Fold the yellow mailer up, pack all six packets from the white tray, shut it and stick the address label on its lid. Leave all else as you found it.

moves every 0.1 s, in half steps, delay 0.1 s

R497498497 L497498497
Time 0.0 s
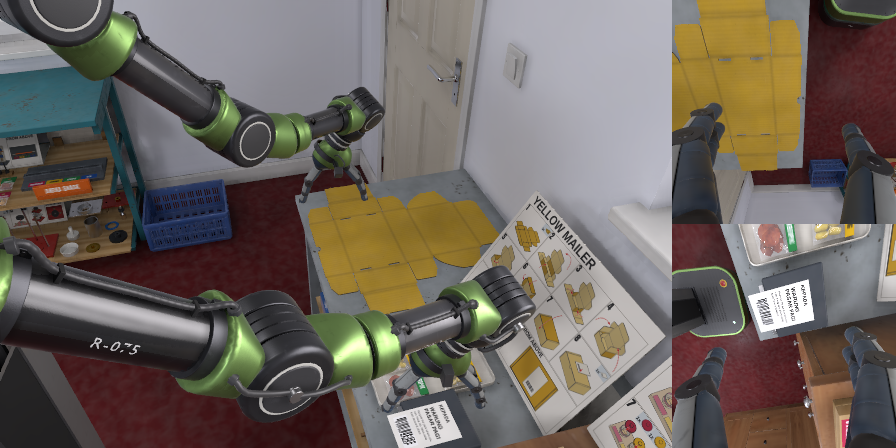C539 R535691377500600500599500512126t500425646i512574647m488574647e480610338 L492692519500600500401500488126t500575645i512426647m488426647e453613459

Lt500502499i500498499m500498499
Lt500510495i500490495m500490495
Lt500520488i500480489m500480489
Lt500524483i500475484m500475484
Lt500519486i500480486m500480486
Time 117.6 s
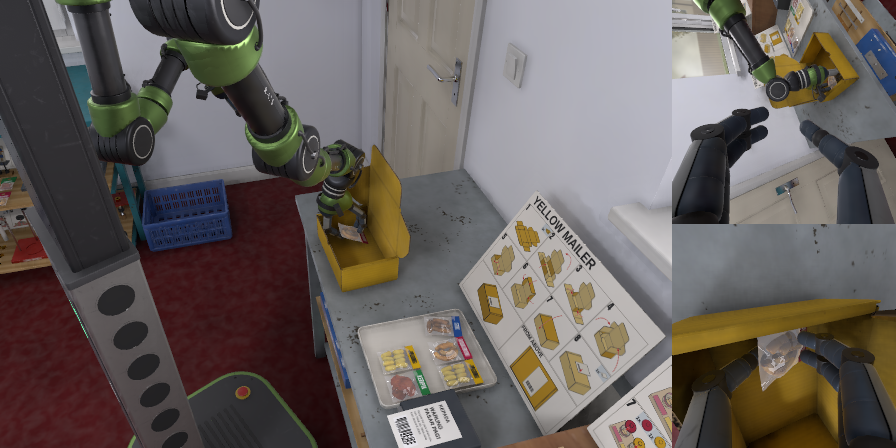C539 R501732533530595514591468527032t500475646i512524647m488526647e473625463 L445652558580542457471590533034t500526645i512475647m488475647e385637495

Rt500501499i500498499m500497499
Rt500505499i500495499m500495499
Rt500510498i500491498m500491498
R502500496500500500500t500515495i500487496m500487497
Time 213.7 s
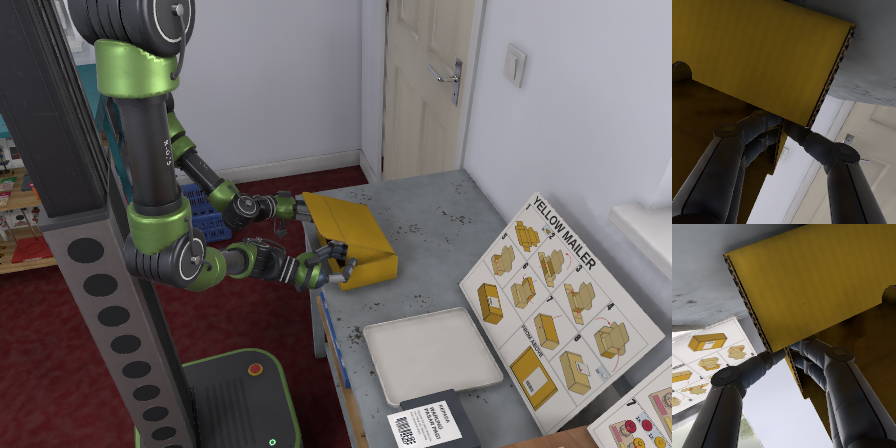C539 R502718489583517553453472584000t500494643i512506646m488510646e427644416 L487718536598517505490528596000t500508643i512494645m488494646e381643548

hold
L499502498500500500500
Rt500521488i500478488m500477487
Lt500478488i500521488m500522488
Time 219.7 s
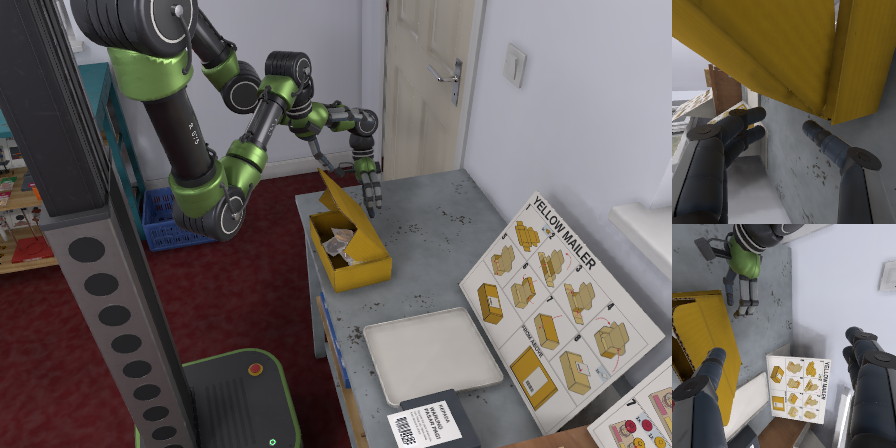C539 R501660527573564524561424520126t500425645i512574647m488574647e438644445 L517718540515550415491586549040t500529646i512472647m488472646e438636552

hold
hold
hold
R495530497498500504500 L493498495
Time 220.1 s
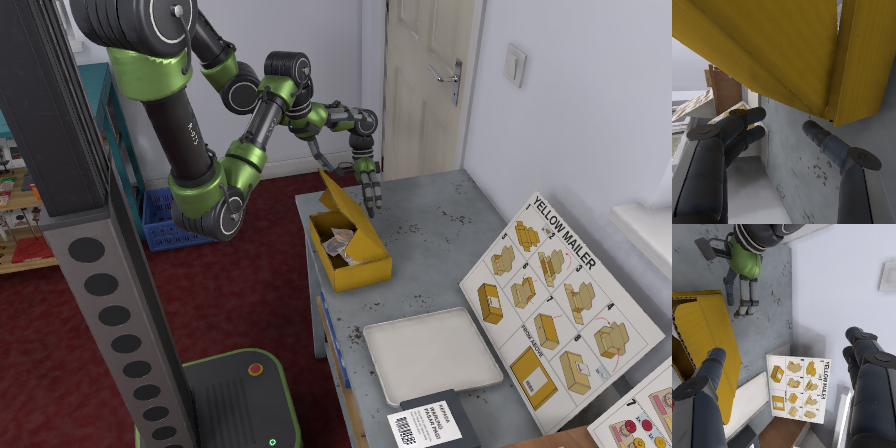C539 R501660527573564524561424520126t500425645i512574647m488574647e438644445 L517718539515550415491586549040t500529646i512472647m488472646e437636552

R486560496496500511500 L489498491
R474582491494500521500 L484498488
R460586488493500528500 L484498488
R453586483491500532500 L488498489
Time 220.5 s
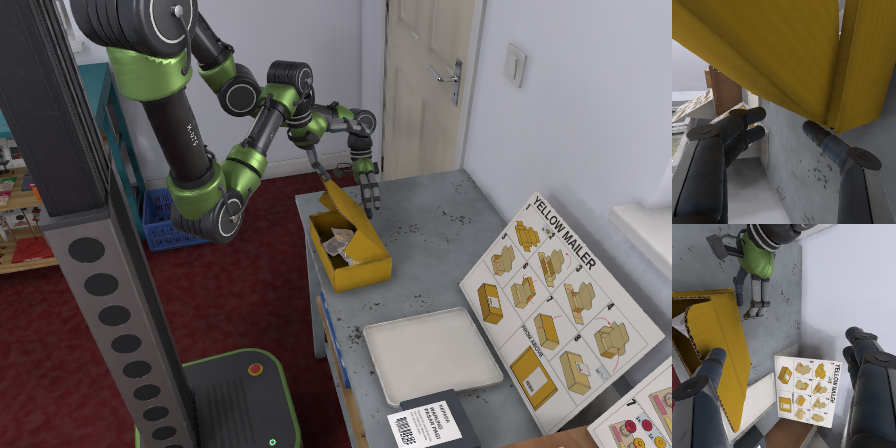C539 R498670526567571522567429522126t500426645i512574647m488574647e437645443 L515718538515550415491586549040t500529646i512472647m488472646e435637550

R450588483489500533500t500499500
R453592483489500533500
R457598485488500535500
R464604486488500535500
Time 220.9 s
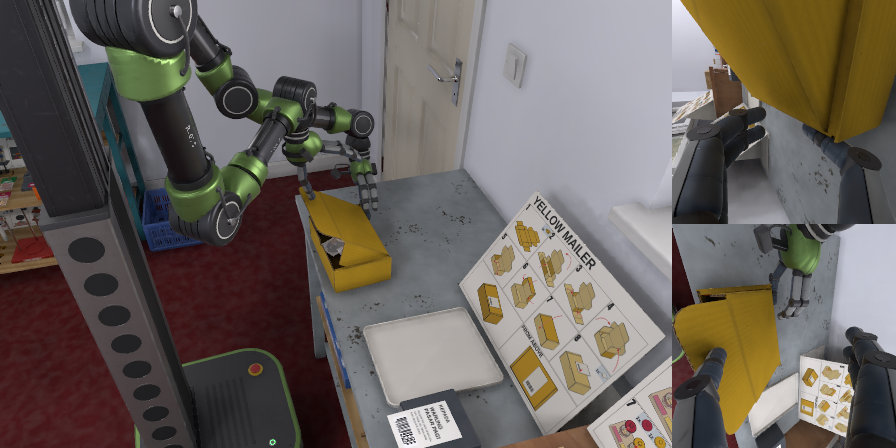C539 R490684524554583518578444526126t500425646i512574647m488574647e437645442 L514718537515550415491586549040t500529646i512472647m488472646e434638550

R472608490489500536500t500499500
R481612493491500535500
R488616495491500535500t500499500
R492620497489500533500
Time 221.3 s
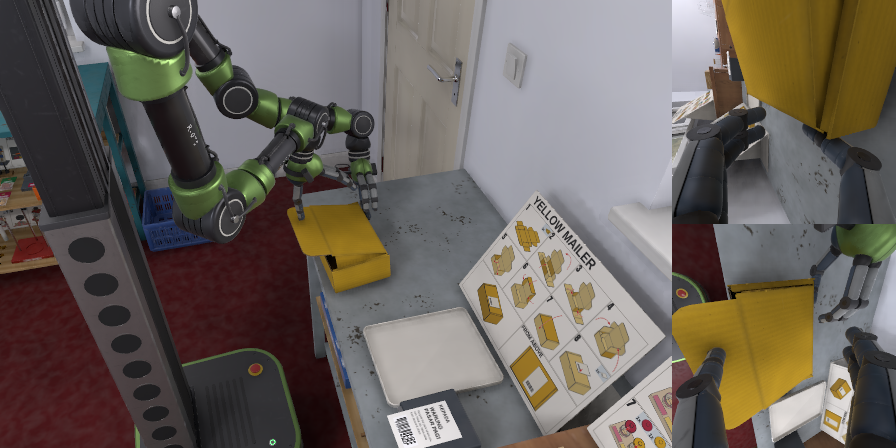C539 R486702523537592512587461529126t500424646i512574647m488574647e439644445 L514718537515550415491586549040t500529646i512472647m488472646e434638550

R497616497491500532500
R499602498493500522500
R500580497498500510500
R495558497503500492500t500501500
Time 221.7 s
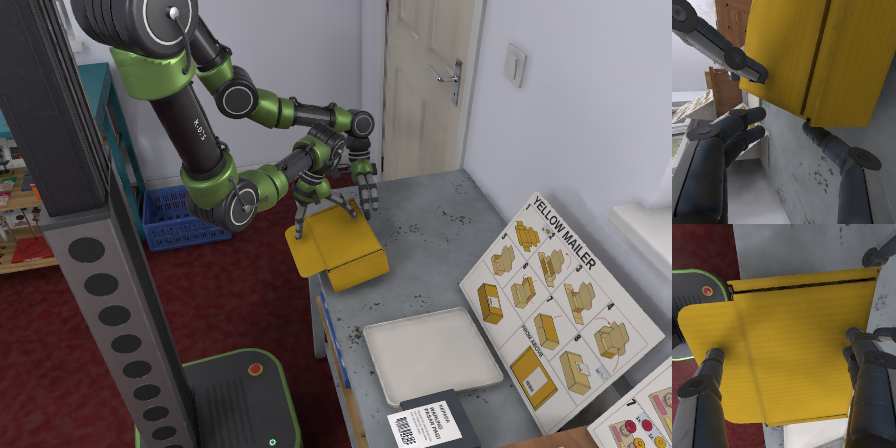C539 R486718523524597508592475530126t500423645i512576646m488576646e444642452 L515718537515550415491586549040t500529646i512472647m488472646e434637550

R489550494509500476500
R484544490511500464500t500503501i500495502m500494502
R484534490512500460500t500504501i500494502
R486522493511500467500i500494502m500493502
